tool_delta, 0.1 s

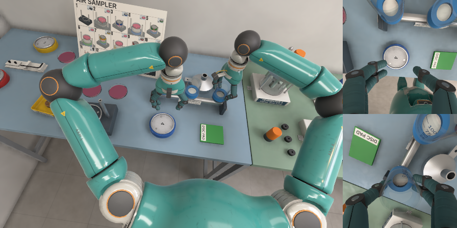R 250 543 443, 1 100 1, -39 0 92, 50, tips 0 -33 145, 12 35 146, -12 33 147. L 24 512 343, 0 100 0, 100 0 -10, 55, tips 0 37 145, 12 -35 147, -12 -35 147. Base. Camera 658, 6 86 51, 100 -7 0

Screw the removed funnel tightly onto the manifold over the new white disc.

R501499502500500531485t500525492i500480495m500483497 L500500500500500500501t500499500i500500500m500500500 B500500500
